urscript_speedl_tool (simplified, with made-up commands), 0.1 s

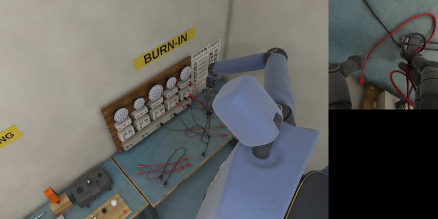R 219 1384 1319, -10 99 6, -20 4 -98, 78, tips 0 -52 177, 15 49 178, -15 49 177. Base. Camera 1424, -6 73 68, 100 8 0

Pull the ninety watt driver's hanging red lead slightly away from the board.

speedl(in_tool([0.000, 0.000, 0.000, 0.00, 0.00, 0.00]), a=5)
rq_move(121)
set_thumb([0.000, -0.016, 0.000])
set_index([0.000, 0.030, -0.004])
set_middle([0.000, 0.025, 0.005])
set_base([0.000, 0.000, 0.00])
